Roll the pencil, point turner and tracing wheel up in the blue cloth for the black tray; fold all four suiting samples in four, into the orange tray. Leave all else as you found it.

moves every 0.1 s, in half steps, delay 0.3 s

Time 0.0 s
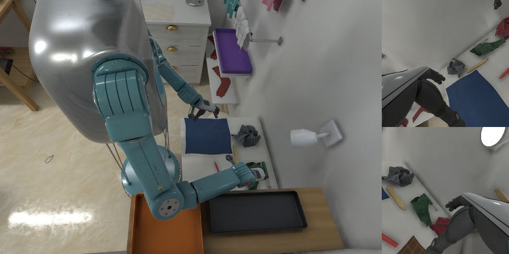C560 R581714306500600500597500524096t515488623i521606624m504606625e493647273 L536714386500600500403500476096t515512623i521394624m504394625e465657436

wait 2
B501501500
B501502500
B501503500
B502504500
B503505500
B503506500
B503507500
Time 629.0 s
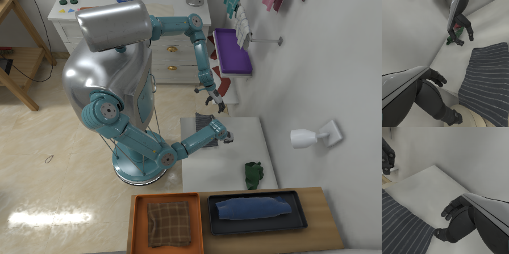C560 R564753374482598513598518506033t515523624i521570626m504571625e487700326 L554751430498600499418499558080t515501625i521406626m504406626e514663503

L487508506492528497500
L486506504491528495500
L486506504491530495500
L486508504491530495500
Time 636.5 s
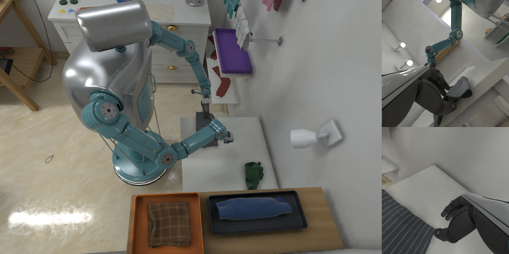C560 R564753374482598512598518506033t515523624i521570626m504571625e487700326 L543766424505570428495572569025t515476625i521432626m504440626e507692489

L498504505t500494499i500507499m500506499
L500504504t500494499i500507499m500506499
L500504504t500495500i500506500m500506500
L500504504
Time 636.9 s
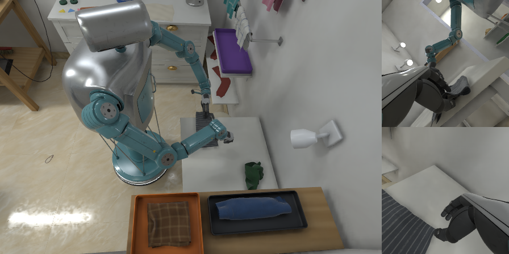C560 R564753374482598513598518506033t515523624i521570626m504571625e487700326 L543767425505570428495572569011t515470625i521441626m504447626e506693489

Lt500496500i500505500m500503500
Lt500495500i500506499
Lt500494500i500506499
Lt500494500i500505499
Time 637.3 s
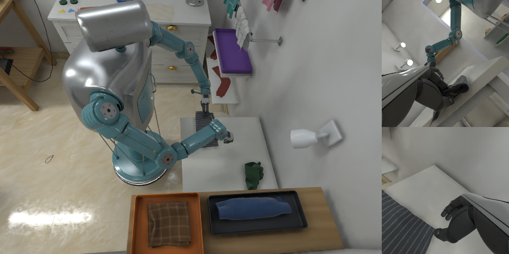C560 R564753374482598512598518506033t515523624i521570626m504571625e487700326 L543767426505570428495572569001t515465625i521447626m504453626e506694488

Lt500493499
Lt500494499i500503499
L502492499503500501500t500489496i499507497m500504498
L501480497509500500500t501483494i498512496m501506497
L500472496511502500500t501479492i498514494m501507496
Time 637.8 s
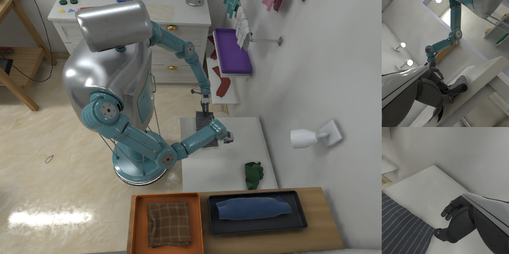C560 R564753374482598512598518506033t515523624i521570626m504571625e487700326 L543767426505570428495572569000t516463626i521449626m504452626e506694488

L498468495513502501500
L499468494513500501500
L500468496512500501500
L499466494512500501500
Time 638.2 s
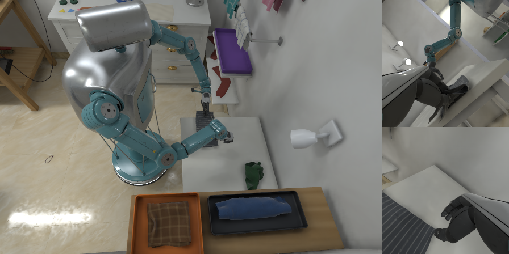C560 R564753374482598513598518506033t515523624i521570626m504571625e487700326 L543762425505575434496566575000t515462625i521450626m505453626e508686495

L501462488513500501500
L501462487515500500500
L501462487516500502500
L502460486514500502500
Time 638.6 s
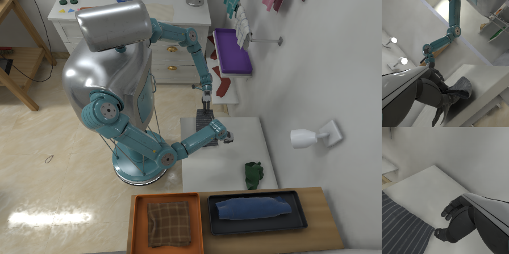C560 R564753374482598513598518506033t515523624i521570626m504571625e487700326 L543756424504580440495560580000t515462625i521450626m505453626e509677501

L502460486514500502500
L501460487515502500500
L501460487515502500500
L501462487514500502500
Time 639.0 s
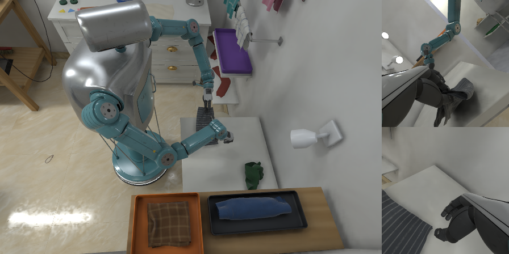C560 R564753374482598512598518506033t515523624i521570626m504571625e487700326 L544747421504587451494550587000t515462625i521450626m505453626e512667504

L501462487514500502500
L502460486515500500500
L502458484513500501500
L501458482512500501500
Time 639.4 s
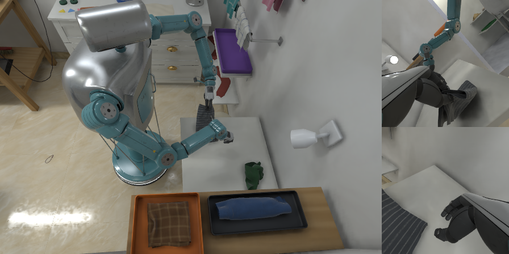C560 R564753374482598512598518506033t515523624i521570626m504571625e487700326 L544741419503591459494541591000t515462625i521450626m505453626e514657503

L501458482512500501500
L501458482512500501500
L502458484512500501500
L502458484513502501500
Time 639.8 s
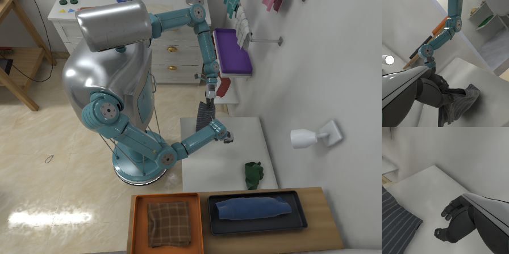C560 R564753374482598512598518506033t515523624i521570626m504571625e487700326 L544732416503595468494532594000t515462625i521450626m505453626e518645500

L502458484513502501500
L501458487509500500500
L499456494505500502500
L500454500504500500500e487460501
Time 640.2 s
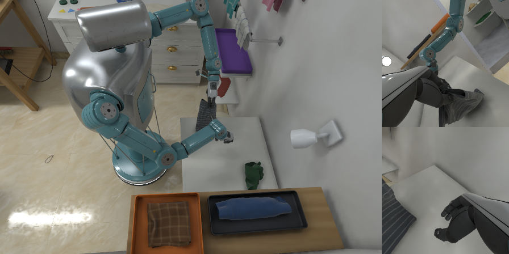C560 R564753374482598512598518506033t515523624i521570626m504571625e487700326 L544722413502598478494522597000t515462625i521450626m505453626e520632493

L500452500e484468509
L500452500503500501500e485470506
L499452498503500501500e486468502
L499464498503500501500e488476503
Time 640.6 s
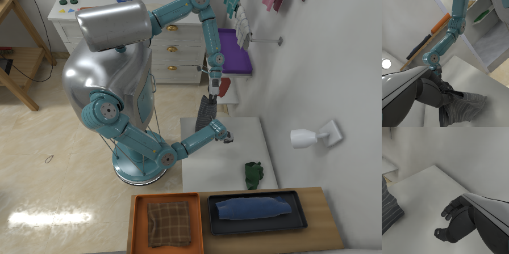C560 R564753374482598513598518506033t515523624i521570626m504571625e487700326 L544712412502598481494519598000t515462625i521450626m505453626e518623492

hold
hold
hold
hold
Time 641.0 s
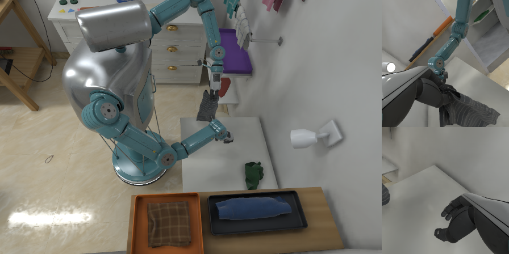C560 R564753374482598513598518506033t515523624i521570626m504571625e487700326 L544705412501598483494517598000t515462625i521450626m505453626e516619493

hold
hold
hold
hold
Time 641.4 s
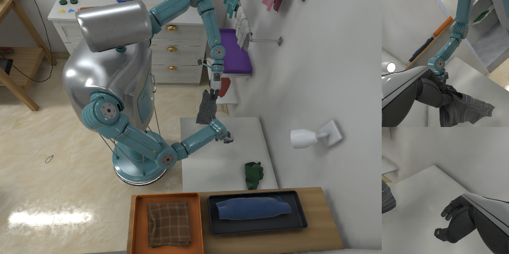C560 R564753374482598513598518506033t515523624i521570626m504571625e487700326 L544705412501598483494517598000t515462625i521450626m505453626e516619493

hold
hold
hold
hold
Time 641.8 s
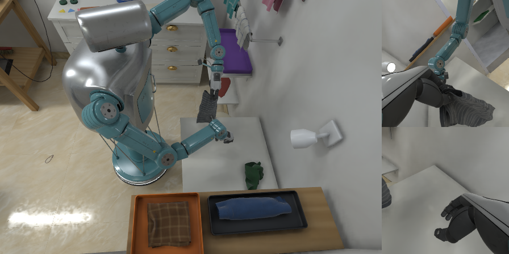C560 R564753374482598513598518506033t515523624i521570626m504571625e487700326 L544705412501598483494517598000t515462625i521450626m505453626e516619493

hold
hold
hold
hold
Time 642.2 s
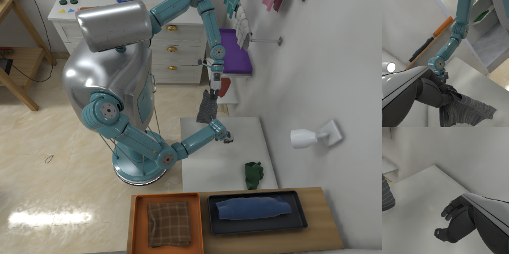C560 R564753374482598512598518506033t515523624i521570626m504571625e487700326 L544705412501598483494517598000t515462625i521450626m505453626e516619493

hold
hold
hold
hold
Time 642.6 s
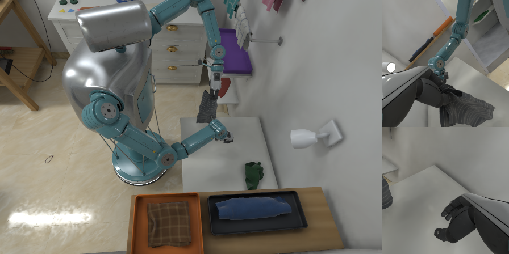C560 R564753374482598512598518506033t515523624i521570626m504571625e487700326 L544705412501598483494517598000t515462625i521450626m505453626e516619493

hold
hold
hold
hold
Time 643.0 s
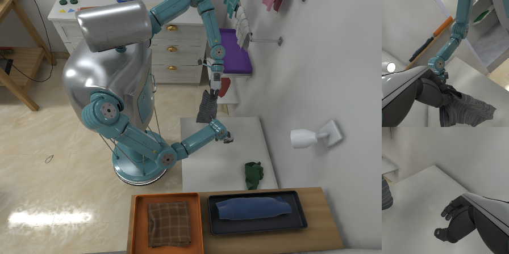C560 R564753374482598512598518506033t515523624i521570626m504571625e487700326 L544705412501598483494517598000t515462625i521450626m505453626e516619493

R500496500 L500496500
R500488500e497490503 L500488500e497488499
R502480499e493480510 L500480500499500498500e495478498
R500472500e492470512 L500470500e495470498
R500464500e492464512 L498466501e494466496
